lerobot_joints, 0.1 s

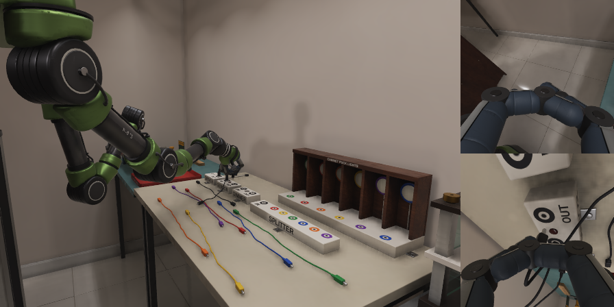R joints -38 45 54 140 45 77, 735 246 72, 41 40 -82, -91 27 -32, 0, tips 0 -8 144, 12 -22 97, -12 12 143. L joints 34 6 135 148 102 -57, 287 567 175, -54 62 -57, 84 37 -39, 0, tips 0 11 145, 12 21 98, -12 -25 146. Torso joints 552. Base. Camera 76 -893 419, 48 86 -19, 87 -49 0
{"right_j1.pos": -38.5, "right_j2.pos": 44.9, "right_j3.pos": 53.9, "right_j4.pos": 139.7, "right_j5.pos": 44.9, "right_j6.pos": 76.6, "right_grip.pos": 0, "right_thumb_x.pos": 0.0, "right_thumb_y.pos": -7.8, "right_thumb_z.pos": 143.6, "right_index_x.pos": 11.5, "right_index_y.pos": -21.8, "right_index_z.pos": 97.4, "right_middle_x.pos": -11.5, "right_middle_y.pos": 12.0, "right_middle_z.pos": 142.8, "left_j1.pos": 34.2, "left_j2.pos": 5.7, "left_j3.pos": 135.4, "left_j4.pos": 148.4, "left_j5.pos": 102.5, "left_j6.pos": -57.2, "left_grip.pos": 0, "left_thumb_x.pos": 0.0, "left_thumb_y.pos": 10.5, "left_thumb_z.pos": 145.1, "left_index_x.pos": 11.5, "left_index_y.pos": 21.4, "left_index_z.pos": 97.5, "left_middle_x.pos": -11.5, "left_middle_y.pos": -24.6, "left_middle_z.pos": 146.5, "t1.pos": 551.8, "forward.pos": 0.0, "left.pos": 0.0, "turn_left.pos": 0.0}

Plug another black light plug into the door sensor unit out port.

{"right_j1.pos": -38.1, "right_j2.pos": 45.4, "right_j3.pos": 52.1, "right_j4.pos": 139.0, "right_j5.pos": 43.4, "right_j6.pos": 77.6, "right_grip.pos": 0, "right_thumb_x.pos": 0.0, "right_thumb_y.pos": 7.8, "right_thumb_z.pos": 135.8, "right_index_x.pos": 11.5, "right_index_y.pos": -22.0, "right_index_z.pos": 97.3, "right_middle_x.pos": -11.5, "right_middle_y.pos": -9.6, "right_middle_z.pos": 130.9, "left_j1.pos": 34.2, "left_j2.pos": 5.7, "left_j3.pos": 135.4, "left_j4.pos": 148.3, "left_j5.pos": 102.5, "left_j6.pos": -57.2, "left_grip.pos": 0, "left_thumb_x.pos": 0.0, "left_thumb_y.pos": 10.5, "left_thumb_z.pos": 145.6, "left_index_x.pos": 11.5, "left_index_y.pos": 21.7, "left_index_z.pos": 97.8, "left_middle_x.pos": -11.5, "left_middle_y.pos": -24.5, "left_middle_z.pos": 146.5, "t1.pos": 551.8, "forward.pos": 0.1, "left.pos": 0.1, "turn_left.pos": 0.0}
